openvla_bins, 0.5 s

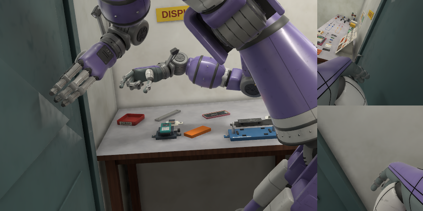R -88 -63 1358, -33 65 -68, -94 -19 28, 51, tips 15 1 124, 15 91 124, 6 44 74, -10 40 66. L -220 -46 867, -78 61 15, -9 -34 94, 96, tips 15 12 123, 21 -106 124, 4 -106 125, -13 -107 122. Base. Camera 545, -9 -95 -29

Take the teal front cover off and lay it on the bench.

143 143 150 192 138 92 78 128 137 117 129 120 119 128 128 128 128 128 128 128 128 128 128 128 128 255 128 128 128 128 128 128 128 128 128 128 128 128 128 128 128
